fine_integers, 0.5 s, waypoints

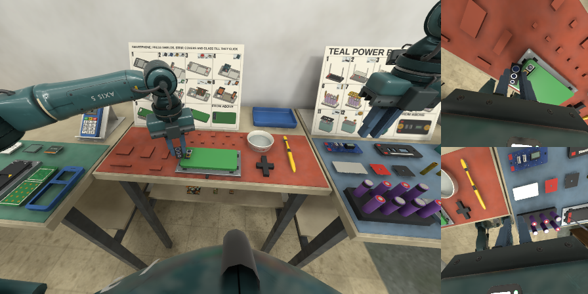R 434 -308 162, -1 0 -100, 0 -100 0, 15. L 453 160 51, 0 0 -100, 40 -91 0, 21. Base. Camera 112 7 389, 73 6 -68, 8 -100 0
43438,-30802,16230,-31382,20,116,1538,45322,16034,5091,30702,6471,-82,2134,0,0,0

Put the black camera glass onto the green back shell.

43422,-30830,16224,-31379,18,118,1538,46635,13622,4315,31409,-1,-124,1899,0,-15,-2
